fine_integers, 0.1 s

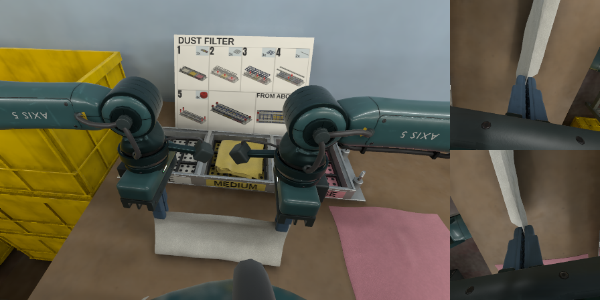R 316 -72 107, -10 0 -100, 100 -2 -10, 2. L 319 148 107, -9 1 -100, -100 3 9, 2. Base. Head 6 43. Camera 112 8 464, 73 7 -68, 10 -100 0
31605,-7246,10735,-21910,-21498,1021,234,31910,14755,10711,21432,-22090,-1088,231,0,0,0,986,7507

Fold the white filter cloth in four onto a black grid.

33097,-7311,9894,-21778,-21343,1295,0,33348,14786,9845,21292,-21917,-1434,0,-1,-18,-1,980,7507
